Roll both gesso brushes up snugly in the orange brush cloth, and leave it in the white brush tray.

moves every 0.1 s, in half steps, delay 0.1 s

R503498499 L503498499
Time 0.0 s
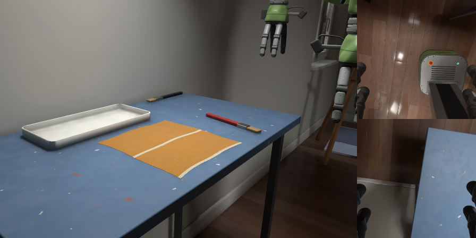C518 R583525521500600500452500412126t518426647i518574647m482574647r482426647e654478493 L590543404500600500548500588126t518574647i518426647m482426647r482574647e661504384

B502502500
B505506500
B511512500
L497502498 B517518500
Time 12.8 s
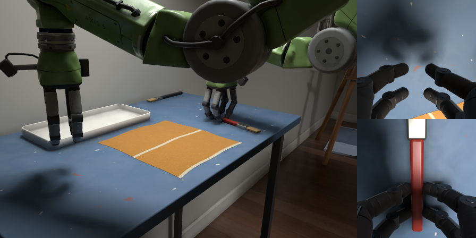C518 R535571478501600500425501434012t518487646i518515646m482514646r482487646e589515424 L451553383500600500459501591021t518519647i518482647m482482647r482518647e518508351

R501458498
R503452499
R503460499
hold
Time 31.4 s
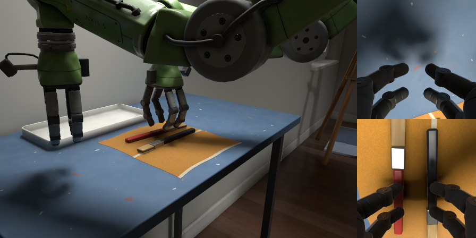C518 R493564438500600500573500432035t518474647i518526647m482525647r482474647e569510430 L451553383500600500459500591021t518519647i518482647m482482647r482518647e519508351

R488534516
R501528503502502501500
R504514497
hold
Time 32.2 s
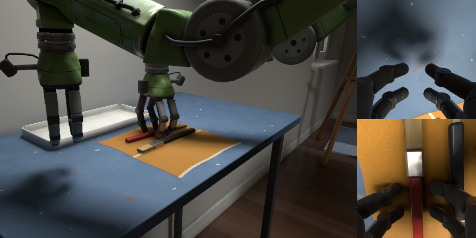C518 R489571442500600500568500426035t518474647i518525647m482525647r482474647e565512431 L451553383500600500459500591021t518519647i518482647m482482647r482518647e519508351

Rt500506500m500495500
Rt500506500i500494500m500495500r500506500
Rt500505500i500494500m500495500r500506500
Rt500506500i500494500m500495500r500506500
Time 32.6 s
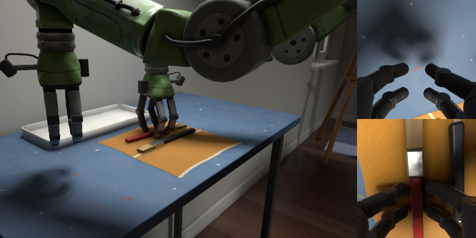C518 R489571442500600500568500426022t518482647i518519647m482520647r482480647e565512431 L451553383500600500459500591021t518519647i518482647m482482647r482518647e519508351

Rt500506500i500494500m500495500r500506500
Rt500501500i500499500m500495500r500506500
Rt500502499i500497499m500499499r500502499
Rt500507497i500489496m500491497r500509496
Rt500513494i500482492m500484493r500516492
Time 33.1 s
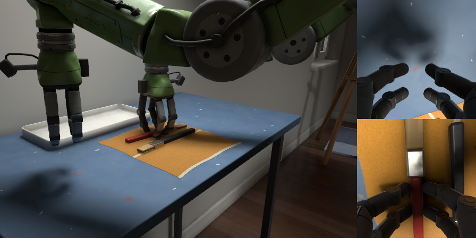C518 R489571442500600500568500426015t518485648i518516648m482516647r482486648e565512431 L451553383500600500459501591021t518519647i518482647m482482647r482518647e519508351

Rt500516493i500478490m500479491r500521490
R503494499r500520491
R502484497
R503482490500494500500t500514494
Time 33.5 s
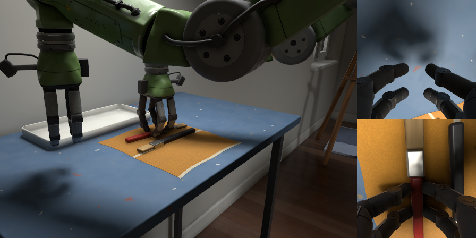C518 R489571442500600500568500426012t518487646i518514647m482515646r482487646e565512431 L451553383500600500459501591021t518519647i518482647m482482647r482518647e519508351

R503488483500486500500
R506496478500482500500
R504502477500482500500
R503508483500486500500
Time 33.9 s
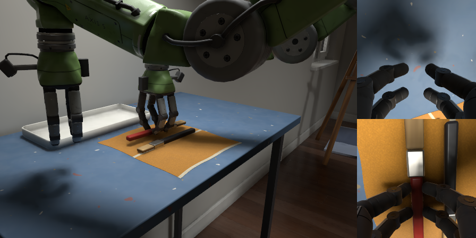C518 R489568440500600500572500431012t518487646i518514647m482515646r482488646e566511430 L451553383500600500459501591021t518519647i518482647m482482647r482518647e519508351

R502512492
R502512497
hold
hold
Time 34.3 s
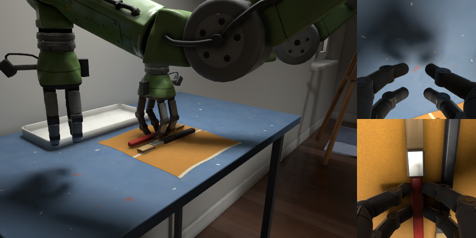C518 R490570437501600500577500437012t518487646i518514647m482515646r482488646e566512430 L451553383500600500459500591021t518519647i518482647m482482647r482518647e519508351

hold
Rt500507497i500489496m500490496r500510496
Rt500499500i500499500m500499500r500501500
Ri500501500m500501500r500499500
Rt500499500i500502500m500502500r500499500
Rt500499500i500502500m500502500r500498500
Rt500497500i500502500m500502500r500498500
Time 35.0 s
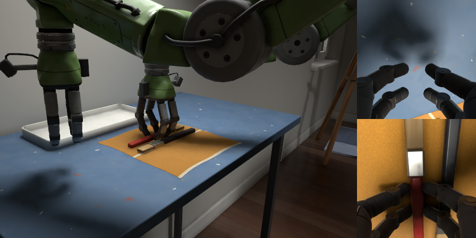C518 R490571437500600500577500437016t518485647i518516647m482517647r482486647e566512430 L451553383500600500459500591021t518519647i518482647m482482647r482518647e519508351

Ri500502500m500502500r500497500
Rm500501500
hold
hold
R502494501 L507502513500498500500
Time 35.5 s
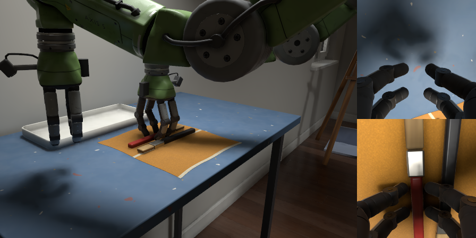C518 R490571437500600500577500437021t518482647i518519647m482519647r482483647e566512430 L451553383500600500459500591021t518519647i518482647m482482647r482518647e519508351

R503484499 L514506533500492500500
R503470504m500499500r500499500 L522510558500484500500
R502458513 L532514585500478500500
R501462531 L539518602500476500500
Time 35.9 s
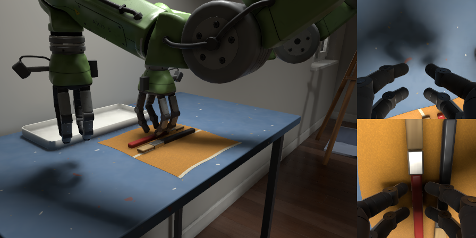C518 R490568437500600500577500437021t518482647i518519647m482519647r482482647e566511430 L453555390501600499453501588021t518518647i518482647m482482647r482518647e519509353

R504480555i500500499 L540520608500474500500
R505496565t500499500 L540522608502472501500
R501502563498502499500 L540520605502472501500
R503502552 L537518597502474501500
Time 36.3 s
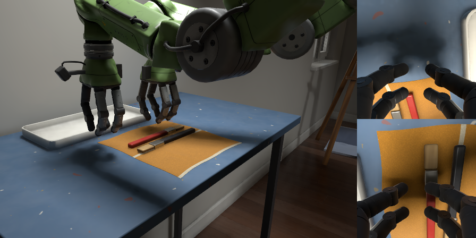C518 R490563448500600500577500437021t518482647i518519646m482518647r482482647e565509432 L462560415501600499435501576021t518518647i518482647m482482647r482518647e517510361

R501500542 L532516582502478501500
R502500533 L525512565502484501500
R502500524 L519508548503488499500
R502500513 L512504527503492499500
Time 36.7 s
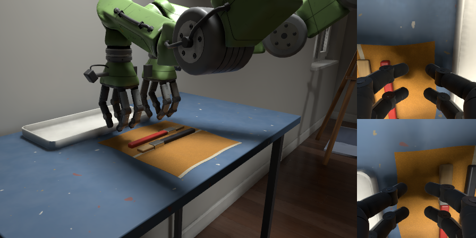C518 R490564457501600499577499436022t518481647i518519646m482518647r482482647e563509435 L468563431500600499425501566021t518519647i518482647m482482647r482518647e516510371

L506500510
R501498498
R501498498
hold
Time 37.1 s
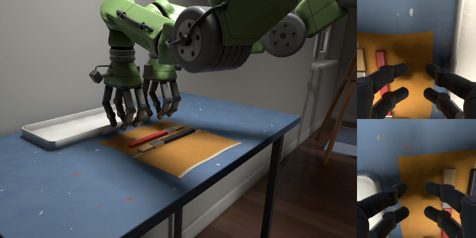C518 R490564458501600499577499436022t518481647i518519646m482518647r482482647e563508435 L469564434501600500423501564021t518518647i518482647m482482647r482518647e515509373

hold
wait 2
L504498497
hold
hold
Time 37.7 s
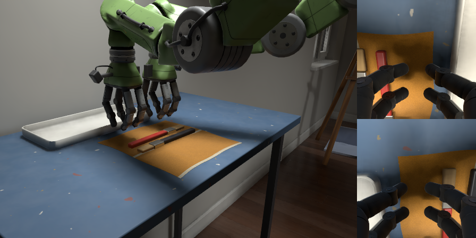C518 R490564459501600499577499436022t518481647i518519646m482518647r482482647e563508435 L470564434501600500423501564021t518518647i518482647m482482647r482518647e515509372

hold
R501518498t500497500i500503500m500504500r500496500 L498518499t500503500i500496500m500496500r500504500
R501536498 L498536499
R500540500r500497500 L501540498
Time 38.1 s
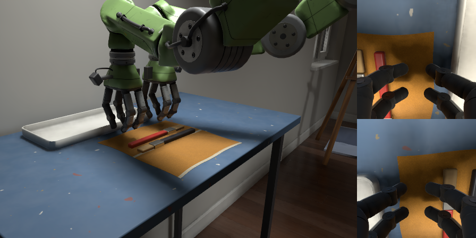C518 R490566458501600499577499436024t518480647i518520646m482519647r482480647e563509435 L469566434501600500423501564023t518520647i518480647m482480647r482520647e515510372

R500532500 L500532500
R501518498502502501500 L500518500
L501506498
Rt500499500 Lt500502500
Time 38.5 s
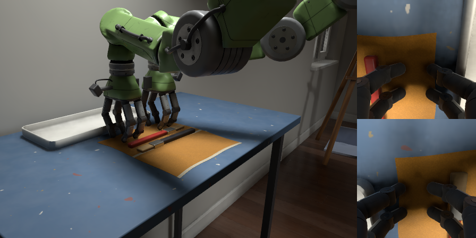C518 R490571459500600500576500435027t518479647i518522646m482522647r482479646e563511435 L469571434500600500423500564027t518521647i518478647m482478647r482521646e515511373

hold
Rt500503500i500498500m500497500r500503500 L502504497498500499500t500497500i500503500m500503500r500498500
R504504497t500505500i500495500m500495500r500505500 L505504496t500495500i500505500m500505500r500495500
R505504496 L506504494
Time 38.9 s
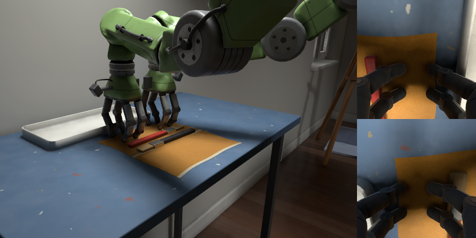C518 R490571459500600500576500435026t518479647i518521646m482521647r482479646e563511435 L469571434500600500423500564025t518520647i518479647m482479647r482521646e515511373

R507504495t500505500i500495500m500495500r500505500 L507504492t500495500i500505500m500505500
R510504494t500505500i500495500m500495500r500505500 L507504492t500495500i500505500m500505500r500496500
R510504494t500505500i500495500m500495500 L508504493t500495500i500505500m500505500r500496500
R508504493t500505500i500495500m500495500r500504500 L508504493t500495500i500505500m500505500r500496500
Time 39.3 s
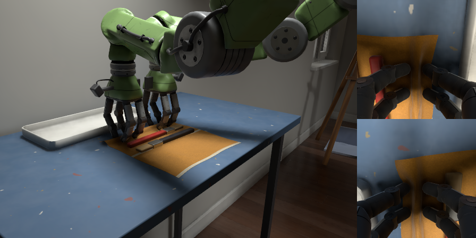C518 R490571458500600500576500435014t518486647i518515646m482515646r482485646e564511435 L470571433500600500423501564013t518514646i518485647m482485647r482516646e516511372

R508504493t500505500i500495500m500495500r500504500 L507504492t500495500i500505500m500505500r500496500
R508504493t500505500i500495500m500495500r500504500 L507504492t500496500i500505500m500505500r500496500
R508504493t500505500i500495500m500495500r500504500 L508504493t500496500i500505500m500505500r500496500
R508504493t500504500i500495500m500495500r500504500 L508504493t500496500i500505500m500505500r500496500
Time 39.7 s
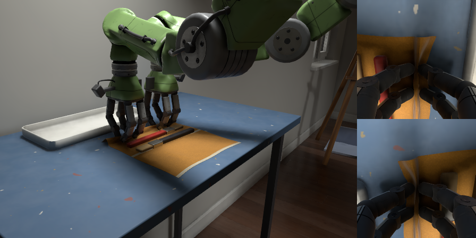C518 R491571457500600500576500435002t518492646i518510646m482510646r482489646e565511434 L471571433500600500423501564002t518508646i518490647m482490647r482511646e517512371

R507504495t500504500i500495500m500495500r500505500 L507504492t500496500i500505500m500505500r500496500
R507504495t500505500i500494500m500495500 Lt500497500i500505500m500505500r500496500
Rt500501500m500494500r500506500 Lt500500499i500506500m500505500r500495500
Rt500501499i500498499m500493499r500506499 L506504494t500500499i500502499m500506499
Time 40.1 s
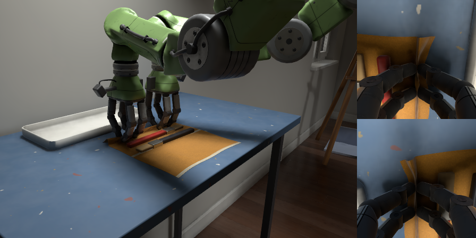C518 R492571456500600500576500435000t518492648i518508648m482507648r482491647e566511434 L471571432500600500424500564000t518508647i518492648m482493647r482509647e517512370

R507498495r500507499 L507496492m500506499r500493499
R511488492t500507498i500492497m500493497r500508497 L509486492500500500500t500492497i500509495m500509495r500490495
R519476487t500512495i500484493m500485492r500516493 L516476484t500487494i500518491m500517490r500483491
R528472479t500517492i500476488m500477487r500523488 L526472478t500482492i500524487m500524485r500476486
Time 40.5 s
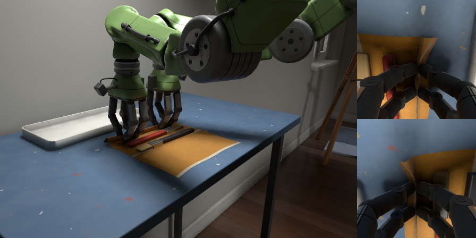C518 R493570456501600500576500435000t518492648i518508648m482506649r482491648e567511434 L472570431500600499424501564000t518509647i518493647m482494648r482509648e518512369

R535480471502500501500t500519490i500474486m500475485r500525486 L535482471t500483492m500524486
R538492469 L537492468m500523487r500477488
R538500469 L538500466500500500500
R536502470 L537502468
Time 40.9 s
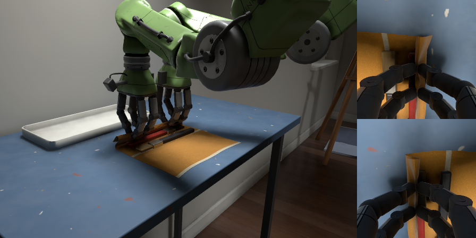C518 R500566450500600501576501435000t518492648i518508648m482506648r482491648e574511431 L480566425500600500423500564000t518508647i518493647m482494647r482509647e523514364

R536502470 L536502470
R534502473 L532502472
R529502477 L527502476
R521502482 L521502482
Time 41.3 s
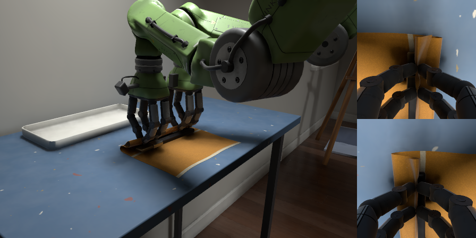C518 R507567444500600501576500435000t518492648i518508648m482506648r482491648e582512429 L487567419500600500423500564000t518508647i518493647m482494647r482509647e529516356

R512500491 L512500491
R504500497
hold
hold
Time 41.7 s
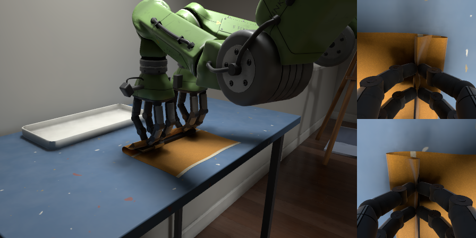C518 R509567442500600501576500435000t518492648i518508648m482506648r482491648e584512428 L489567418500600500423500564000t518508647i518493647m482494647r482509647e530517354

R503498499t500518491m500475486r500524487 L501498498t500484492
R504496497t500510494i500484491m500485491r500515491 Lt500491495i500515492m500514492r500486492
Rt500495498i500502497m500503497r500498497 Lt500505499i500497498m500496498r500502498
Rt500485499i500515499m500516499r500486499 L501498498t500515499i500485499m500483499r500514499
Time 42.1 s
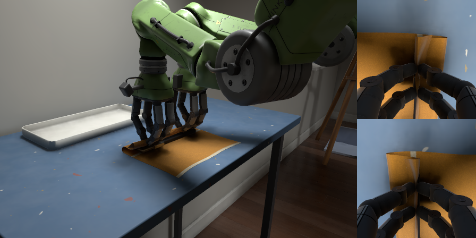C518 R509567442500600500576500435000t518492648i518508648m482506648r482491648e585512428 L489567418500600500423500564000t518508647i518493647m482494647r482509647e530517354

Rt500483500i500518500m500519500r500484500 L501498498t500517500i500482500m500481500r500516500
R502496497m500517501r500485501 L504496497m500483501r500515501
R514486487t500495500i500507500m500508500r500493500 L516486488t500505501i500492501m500492501r500507501
R531480474m500502500r500498500 L531478474i500498500m500498500
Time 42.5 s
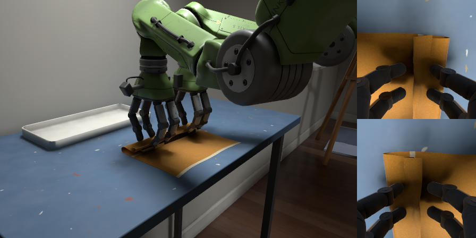C518 R510566442500600500576500435032t518475647i518523647m482523647r482476646e585512428 L489566417500600500423500564031t518525646i518477646m482477646r482523646e530516354

R556484454t500501500 L557484452t500499500
R577494438 L577494438
R578500436 L578500436
R566502443 L566502443
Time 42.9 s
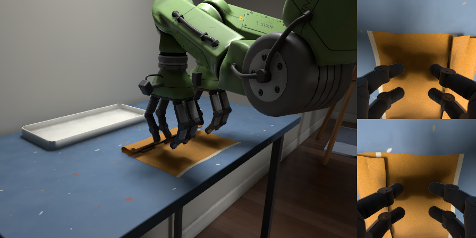C518 R522564432500600501576501435032t518476647i518524646m482524647r482476646e596511427 L501563407500600500423500564032t518524647i518476646m482476646r482525647e538517343

R548502460 L549504459
R531502474 L533502475
R514502487 L516502488
R505500496 L505502496
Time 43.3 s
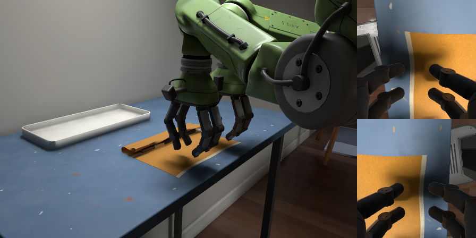C518 R531564424500600501576501435032t518476647i518524646m482524647r482476646e607510430 L511564399500600500423500564031t518524646i518476646m482476646r482525647e543516332

hold
hold
hold
hold
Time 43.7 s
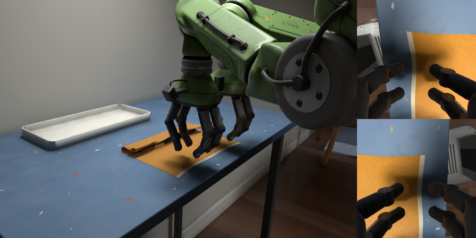C518 R531564423500600501576500435032t518476647i518524646m482524647r482476646e607509430 L511564399500600500423500564031t518524646i518476646m482476646r482525647e544516331

R501500498
R499502497
hold
hold
hold
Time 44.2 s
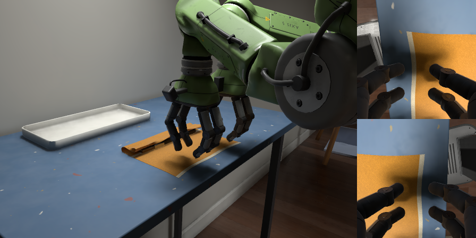C518 R531564423500600501576500435032t518476647i518524646m482524647r482476646e607510430 L511564399500600500423500564031t518524646i518476646m482476646r482525647e544516331

R499516502 L500516500
R498532503 L497534501
R498538503 L496538503
R502532501 L499532502
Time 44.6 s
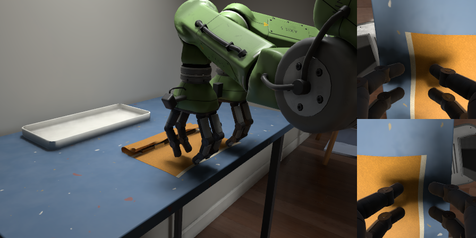C518 R531568424500600501576500435032t518476647i518524646m482524647r482476646e607511430 L511569399500600500423500564031t518524646i518476646m482476646r482525647e544517331

R515518490499498502500 L514520487502498501500
R529506477499496502500 L531506474502496501500
R541504468500496500500 L544504463r500499500
R546504464499496497500 L548504460498498499500
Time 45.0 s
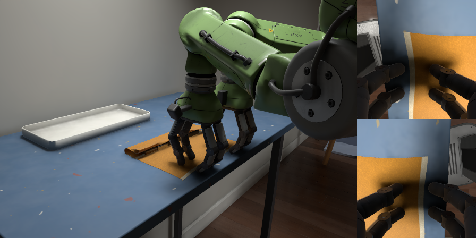C518 R533571422499600500577501436032t518476647i518524646m482523646r482475646e610511431 L513571397499600501422499563031t518524646i518477646m482476646r482525646e545518327

R541504468 L543504465498498499500
R533504475500498500500 L533504470500496500500i500498501m500500501r500498500
R523504483505498507500r500502500 L521504480505498507500i500499500
R514506492512498516500 L511506488512500516500
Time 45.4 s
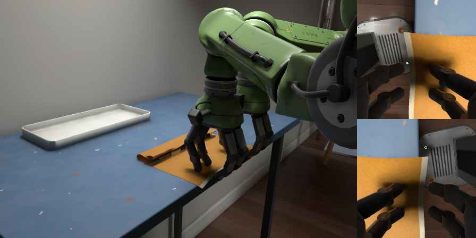C518 R541571415498600501579502438032t518476647i518524646m482524647r482475646e615510436 L522572390498600502421498561032t518524646i518476647m482476647r482525646e547516318

R510508494522500526500 L508508493519500527500
R510512494527500534500 L508510493526500535500r500497500
R508514493531500538500r500502501 L508514493530500540500
R505514496532500541500 L507514492532500541500r500497500
